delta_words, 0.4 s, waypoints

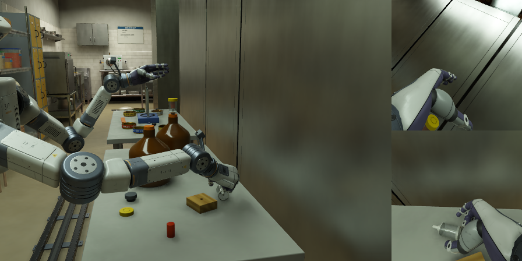R 93 417 1075, -5 73 68, 100 2 5, 42, tips 15 8 124, 15 86 125, 6 44 74, -10 40 66, -21 39 60. L -157 59 1502, 93 0 -36, -33 36 -87, 96, tips 15 12 123, 21 -106 124, 4 -106 125, -13 -107 122, -28 -104 102. Camera 479, 0 21 98, 100 0 0

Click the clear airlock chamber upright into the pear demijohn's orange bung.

R down 15 away 5 tipaway 0 close 8t500504500i500493500m500500500r500500500l500500500 L right 0
